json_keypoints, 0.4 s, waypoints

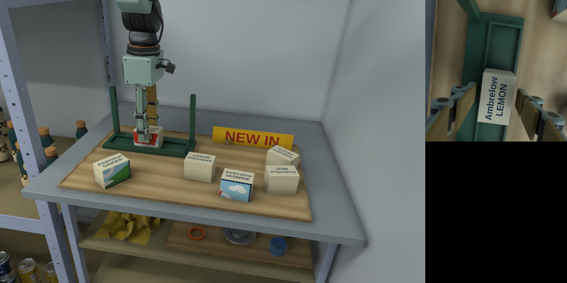R 947 16 78, 0 0 -100, -100 0 0, 70. Camera 116 -294 520, 87 11 -48, 15 -99 5
{"arm": {"points": [946.6, 15.6, 197.7, 991.6, 16.3, 77.7, 901.4, 15.9, 77.8]}}

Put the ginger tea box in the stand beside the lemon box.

{"arm": {"points": [939.9, 15.9, 233.7, 985.0, 17.0, 113.7, 894.8, 15.8, 113.7]}}
